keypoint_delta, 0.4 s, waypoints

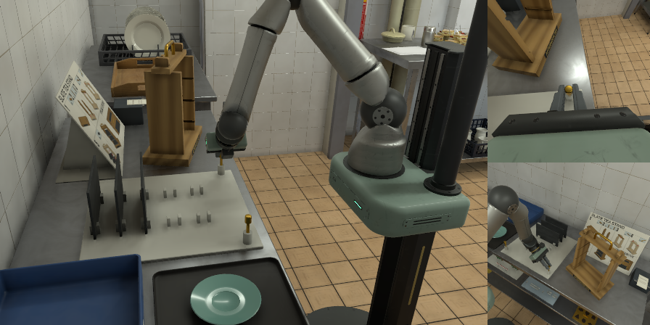R -53 567 1197, -16 69 70, 98 0 22, 14. Base. Camera 650, 1 45 89, 100 -2 0

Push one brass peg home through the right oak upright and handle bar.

R500483500514500503486501497 B500500500
